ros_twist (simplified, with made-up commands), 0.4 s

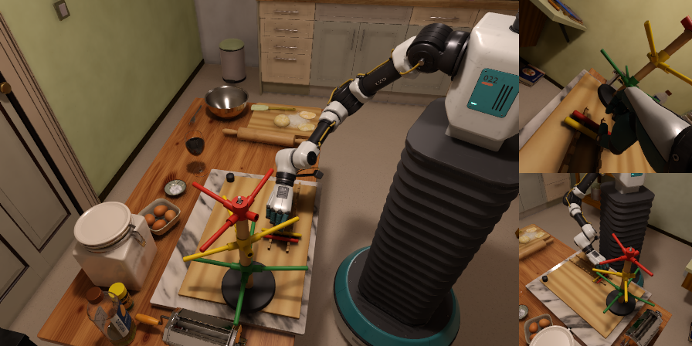R 417 -368 833, 32 11 -94, 84 42 33, 10, tips 18 29 106, 18 65 108, 7 43 74, -10 40 66, -21 39 60. Base. Camera 973 15 1712, -56 -47 -69, -62 78 -3

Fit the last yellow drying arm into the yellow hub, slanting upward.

twist: {linear: {x: -0.015, y: 0.014, z: -0.043}, angular: {x: 0.07, y: 0.02, z: 0.03}}
gripper: {position: 0.010}
thumb: {thumb_x: 0.000, thumb_y: 0.000, thumb_z: 0.000}
index: {index_x: 0.000, index_y: 0.000, index_z: 0.000}
middle: {middle_x: 0.000, middle_y: 0.000, middle_z: 0.000}
ring: {ring_x: 0.000, ring_y: 0.000, ring_z: 0.000}
little: {little_x: 0.000, little_y: 0.000, little_z: 0.000}
cmd_vel: {linear: {x: 0.000, y: 0.000}, angular: {z: 0.000}}
